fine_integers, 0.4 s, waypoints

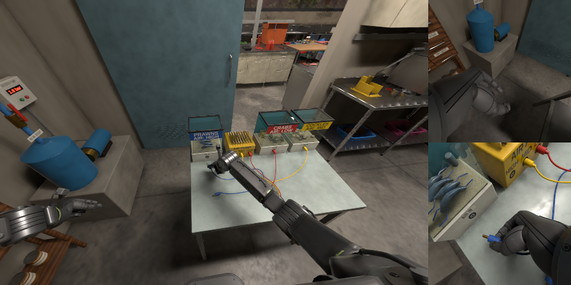R 606 -53 58, 29 75 -60, 36 -66 -65, 4, tips 16 27 104, 13 50 106, 6 38 54, -9 35 48, -18 35 44. L 426 404 142, 31 -56 -77, -54 -77 34, 15, tips 13 -20 104, 13 -59 105, 5 -36 62, -8 -34 56, -18 -33 50. Base. Camera 136 -9 684, 72 -10 -68, -13 -99 0
60587,-5272,5785,-22499,-2809,-5401,384,1560,2749,10450,1303,5018,10565,565,3767,5390,-857,3549,4834,-1810,3466,4397,42627,40393,14242,24844,-6319,6409,1504,1265,-2000,10449,1291,-5896,10532,481,-3632,6233,-804,-3356,5559,-1787,-3300,4983,0,0,0

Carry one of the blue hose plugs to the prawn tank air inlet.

62976,-4832,4547,-22045,1408,-6778,0,1565,3434,10238,1404,4322,10359,565,3783,5475,-888,3509,4828,-1770,3463,4383,42636,40395,14245,24846,-6322,6404,1513,1300,-1954,10444,1278,-5904,10504,471,-3649,6262,-809,-3356,5570,-1738,-3334,4919,-5,13,0
